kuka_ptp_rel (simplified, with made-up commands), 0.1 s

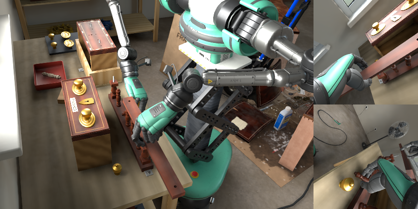R joints 119 16 -137 110 55 -8 21, 425 64 24, 32 4 -95, -12 99 0, 13, tips 15 31 125, 23 58 126, 7 59 125, -10 41 58, -21 40 52. L joints 128 78 -124 115 74 -51 33, 516 308 153, 1 1 -100, -98 18 -1, 29, tips 15 -24 124, 24 -68 125, 7 -68 126, -10 -43 56, -22 -42 51. Torso joints 235. Camera 838 775 773, -45 -61 -65, -83 55 6

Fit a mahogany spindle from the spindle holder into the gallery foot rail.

R: GRIP(0.0)
R: SET_ring({ring_x -0.9, ring_y 0.8, ring_z -0.6})
R: SET_little({little_x -0.4, little_y 0.9, little_z -0.9})
L: GRIP(13.6)
L: SET_thumb({thumb_x 1.4, thumb_y 0.0, thumb_z 0.0})
